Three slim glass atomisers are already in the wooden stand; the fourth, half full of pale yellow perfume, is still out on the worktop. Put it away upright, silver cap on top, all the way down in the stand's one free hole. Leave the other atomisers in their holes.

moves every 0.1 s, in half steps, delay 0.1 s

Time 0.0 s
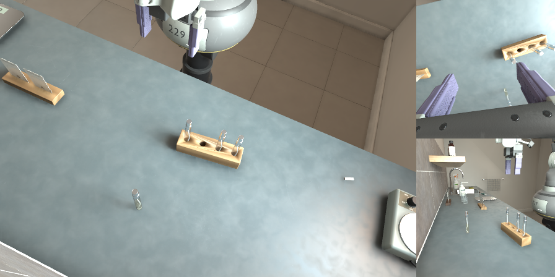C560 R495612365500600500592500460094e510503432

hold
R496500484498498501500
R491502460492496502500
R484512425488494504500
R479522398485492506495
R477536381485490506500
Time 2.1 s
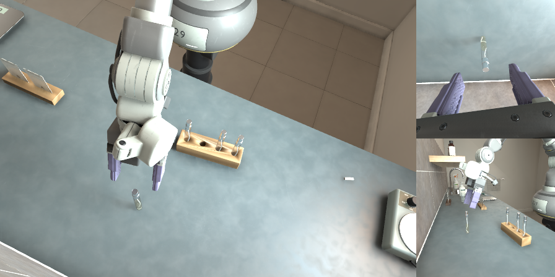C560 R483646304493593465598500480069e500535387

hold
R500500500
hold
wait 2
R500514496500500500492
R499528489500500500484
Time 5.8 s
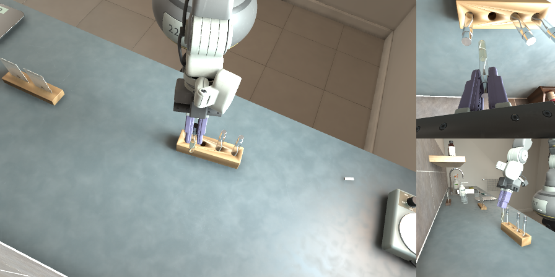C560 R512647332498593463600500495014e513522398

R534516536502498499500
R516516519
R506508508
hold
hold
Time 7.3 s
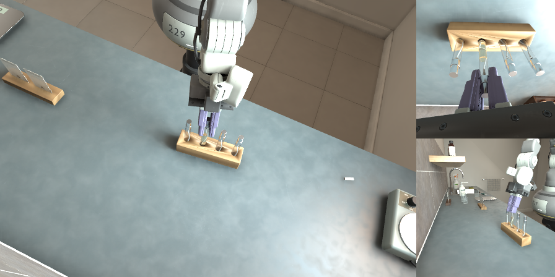C560 R518653338499593464600500496014e519522398

R500512500
R500512500
R500512500
R499512503
R498512501
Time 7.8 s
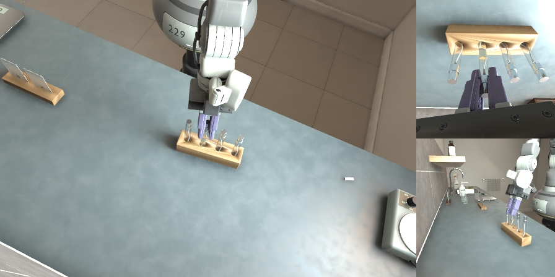C560 R518656338499593464600500496014e519524396

R498512501
R500512500
R500512500
R501512502
R500510500
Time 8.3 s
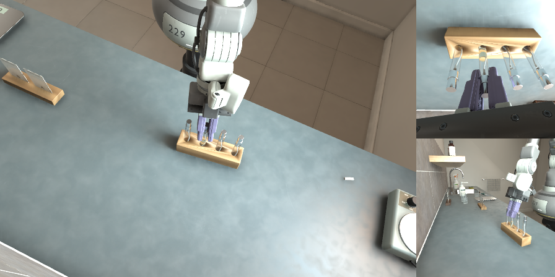C560 R518658338499593464600500496014e519526394

R500510500
R500508500
R500506500
R500504500
hold
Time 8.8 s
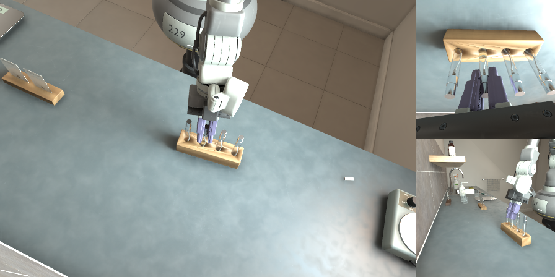C560 R518660338499593464600500496014e519528392

hold
R501502502500500500513
hold
hold
hold
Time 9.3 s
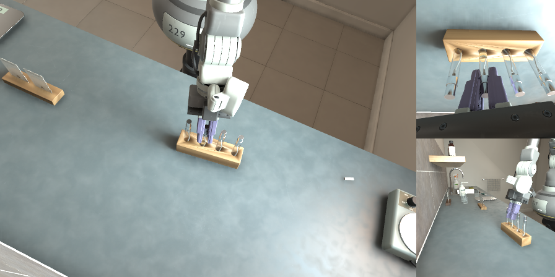C560 R518661338499593464600500496017e519528392

R500500500
hold
R500496500
R501482506
R500462513
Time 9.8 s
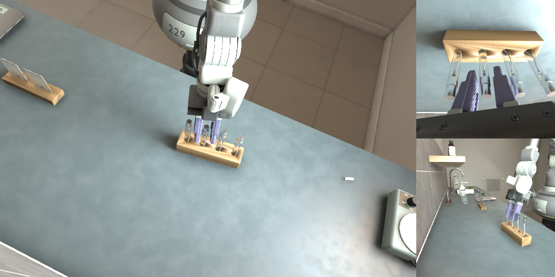C560 R518661338499593464600500496027e519528392

R501432524
R499412530500500500533
R500398531
R501398529
R501410524
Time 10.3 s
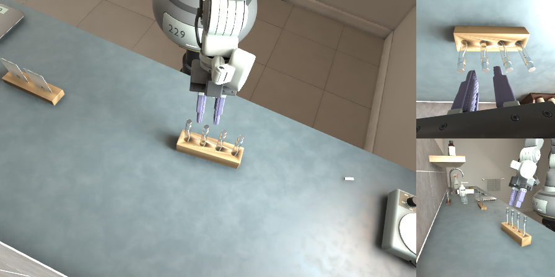C560 R518644344499593463600500496027e519517404

R499430516
R500458509
hold
hold
R500500500
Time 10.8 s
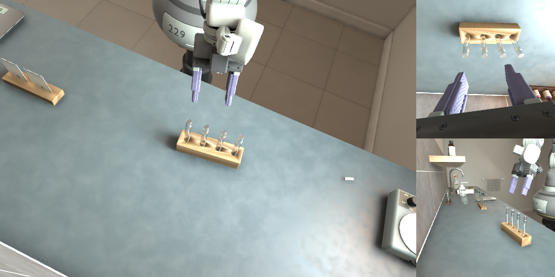C560 R518632346499593464600500496060e518509417

hold
hold
hold
hold
hold
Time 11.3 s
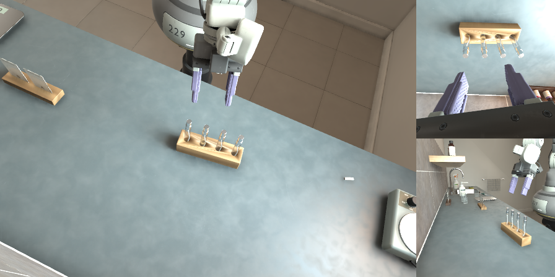C560 R518632346499593464600500496060e518509417

hold
hold
hold
hold
hold
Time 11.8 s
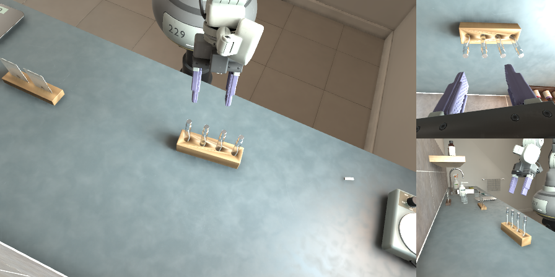C560 R518632346499593464600500496060e518509417

done
